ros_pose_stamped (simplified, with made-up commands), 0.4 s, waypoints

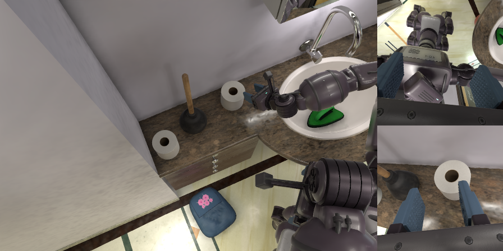R 584 -481 249, 77 -35 -53, -46 -88 -8, 49. L 386 -54 675, 0 0 -100, 0 -100 0, 94. Camera 530 89 1296, 21 -31 -93, -92 -38 -8
right_pose: {position: {x: 0.5838, y: -0.4811, z: 0.2492}, orientation: {x: 0.845, y: -0.230, z: 0.477, w: 0.080}}
right_gripper: {position: 0.0493}
left_pose: {position: {x: 0.3855, y: -0.0539, z: 0.6753}, orientation: {x: 1.000, y: 0.001, z: 0.000, w: 0.000}}
left_gripper: {position: 0.0940}

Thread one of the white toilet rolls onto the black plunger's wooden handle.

right_pose: {position: {x: 0.6182, y: -0.5331, z: 0.1764}, orientation: {x: 0.771, y: -0.419, z: 0.442, w: 0.187}}
left_pose: {position: {x: 0.3852, y: -0.0534, z: 0.6758}, orientation: {x: 1.000, y: 0.001, z: 0.000, w: 0.001}}
